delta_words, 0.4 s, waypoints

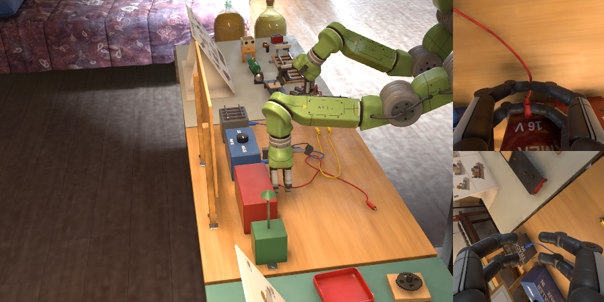R 165 818 1760, -53 79 32, 67 61 -41, 29, tips 18 -22 131, 18 22 130, -18 22 131, -18 -23 130. L 106 940 1348, 0 100 0, 0 0 -100, 0, tips 18 8 131, 18 -4 131, -18 -12 129, -18 10 129. Base. Camera 970, -3 51 86, 100 5 0

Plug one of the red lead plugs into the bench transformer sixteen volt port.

R left 1 down 1 close 1i500501500m500500500r500500500 L right 1 down 1 away 1 tipaway 0t500483486i500525478m500524482r500476484 B500500500
